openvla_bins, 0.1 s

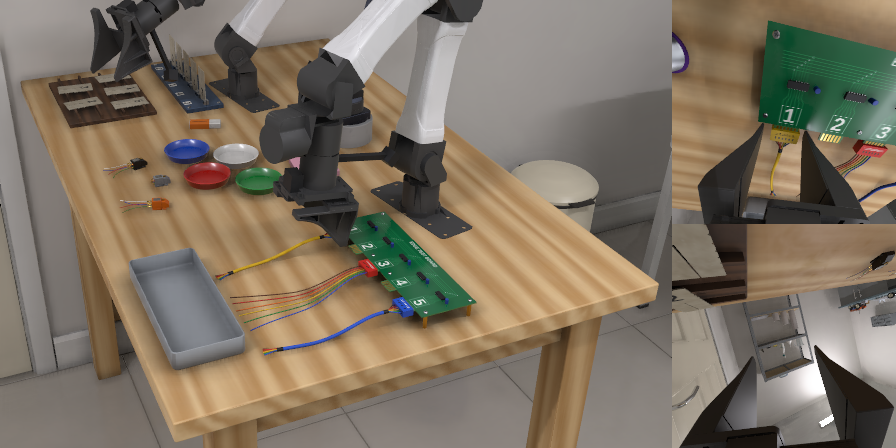R -443 -295 1786, -62 65 -44, 74 30 -60, 75. L 1 13 1442, -11 88 47, 41 47 -78, 50. Camera 767, 1 -86 -51

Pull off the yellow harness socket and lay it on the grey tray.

128 128 128 128 128 128 255 128 128 128 128 128 128 143
